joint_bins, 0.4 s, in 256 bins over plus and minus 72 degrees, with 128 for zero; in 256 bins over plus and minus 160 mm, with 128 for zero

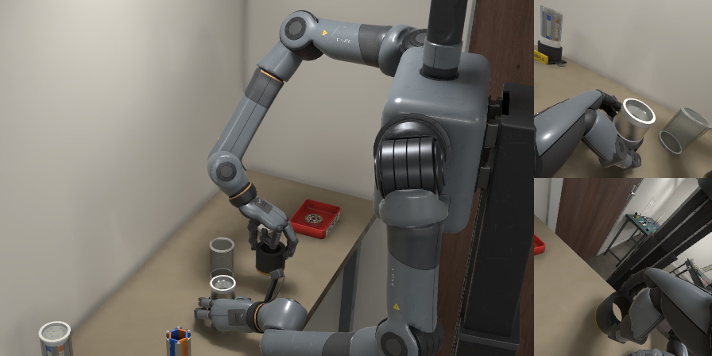R joints 83 41 -125 84 -46 64 33, 375 -127 115, -1 1 -100, -100 4 1, 59, tips 16 10 124, 27 85 125, 6 86 125, -13 41 57. L joints -13 15 -30 80 -141 -5 -140, 448 -1 31, 37 -77 -52, -90 -44 0, 72, tips 17 -2 124, 28 -91 125, 6 -91 125, -13 -40 67. Torso joints 817. Camera 0 1388 1198, 22 -84 -50, -96 -26 3

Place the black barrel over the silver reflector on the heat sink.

129 129 128 129 127 129 127 117 128 127 128 128 128 128 128 129 128 128 129 128 130 129 126 125 128 124 131 192 128 128 128 128 128 128 128 128 128 128 128 128 128
